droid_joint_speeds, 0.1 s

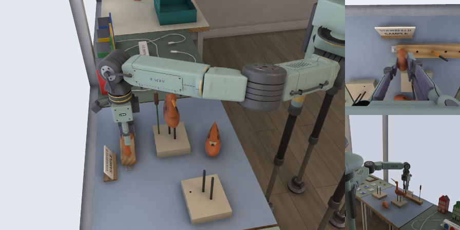R joints -10 106 99 70 73 88 -32, 792 -263 867, 1 1 -100, -45 -89 -1, 21. Torso joints 607. Camera 1057 380 1522, -43 -63 -65, -81 58 -3

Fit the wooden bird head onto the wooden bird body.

[0.01, 0.04, -0.03, -0.04, -0.03, 0.06, 0.02, 1.00, 0.000]
